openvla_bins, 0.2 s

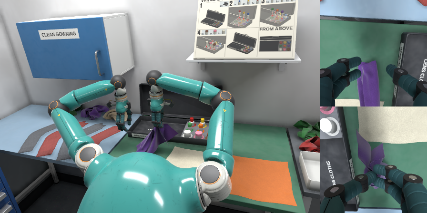R 0 84 1099, 10 87 48, -33 49 -81, 0, tips 0 -4 142, 12 7 145, -12 6 144. L -171 97 1178, 10 89 44, 33 -45 83, 41, tips 0 29 146, 12 -28 147, -12 -28 146. Base. Camera 698, -8 -91 -42

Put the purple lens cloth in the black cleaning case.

128 128 128 128 128 128 0 128 128 128 128 128 128 128 128 128 129 131 129 126 128 129 99 128 130 128 128 126 128 128 126 128 128 128 128
